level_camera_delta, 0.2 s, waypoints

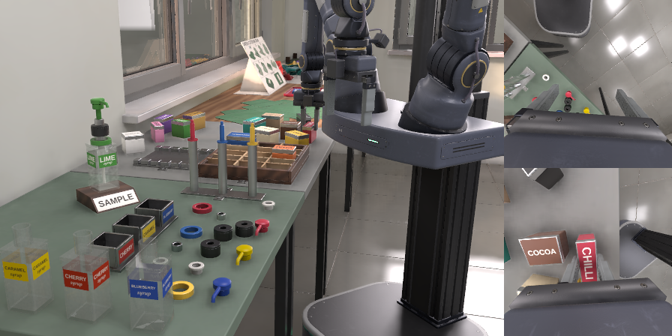R 199 438 1920, 0 100 0, 95 0 -32, 32. L 194 236 1144, 0 100 0, 49 0 -87, 110. Base. Camera 495, 0 29 96, 100 0 0

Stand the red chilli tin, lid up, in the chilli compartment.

R499459499500500500495 L500500500500500500500
